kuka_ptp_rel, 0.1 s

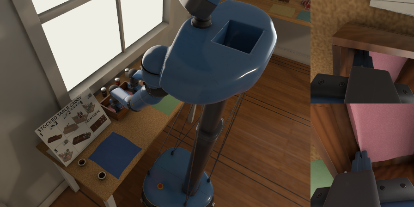R joints -5 20 58 0 -77 -84, 537 -175 791, 0 0 -100, 100 -1 0, 2. L joints -22 29 43 0 -72 112, 540 29 790, 0 0 -100, 100 0 0, 2. Torso joints 786. Base. Camera -260 778 2050, 36 -57 -74, -84 -55 1

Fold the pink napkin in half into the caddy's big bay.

R: PTP_REL {A1 0.16, A2 0.42, A3 -0.71, A4 0.32, A5 -0.09, A6 -0.19}
R: GRIP(16.9)
L: PTP_REL {A1 0.03, A2 -0.09, A3 0.05, A4 -0.01, A5 0.03, A6 -0.04}
L: GRIP(16.9)
